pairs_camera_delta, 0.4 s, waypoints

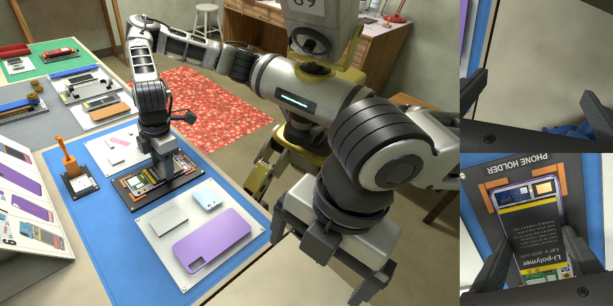R -173 37 696, -4 75 66, 63 53 -56, 60. L 113 148 361, -4 75 66, 73 47 -49, 110. Base. Camera 523, 4 -75 -66

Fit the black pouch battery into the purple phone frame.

R: position x=+0 y=+2 z=+0 rotation rx=+0.1 ry=-0.4 rz=-0.3 grip=-3 | L: position x=+0 y=+0 z=+0 | base forward=+0 left=+0 turn_left=+0.0
